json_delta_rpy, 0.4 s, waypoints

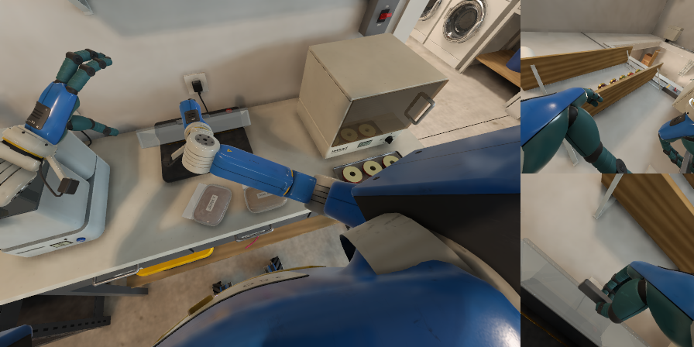R 624 -13 242, 63 -7 -77, 77 -8 64, 8, tips 16 35 123, 21 58 124, 4 58 125. L 555 127 407, 60 -65 -47, -25 40 -88, 96, tips 15 27 114, 21 -121 114, 4 -122 115. Camera 115 -23 688, 48 -20 -85, -38 -93 0

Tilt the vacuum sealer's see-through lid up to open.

{"right": {"position": {"x": 90.5, "y": -11.0, "z": 51.6}, "rotation": {"roll": 1.1, "pitch": 9.4, "yaw": -0.1}, "grip": 0.00, "thumb": {"thumb_x": 0.1, "thumb_y": 9.1, "thumb_z": -2.0}, "index": {"index_x": -0.1, "index_y": -4.3, "index_z": -1.7}, "middle": {"middle_x": 0.1, "middle_y": -3.5, "middle_z": -2.1}}, "left": {"position": {"x": -17.2, "y": -15.3, "z": -57.0}, "rotation": {"roll": 13.4, "pitch": -7.8, "yaw": -10.2}, "thumb": {"thumb_x": 0.1, "thumb_y": -5.3, "thumb_z": 2.1}, "index": {"index_x": -0.1, "index_y": 3.3, "index_z": 1.6}, "middle": {"middle_x": 0.0, "middle_y": 2.8, "middle_z": 1.0}}}
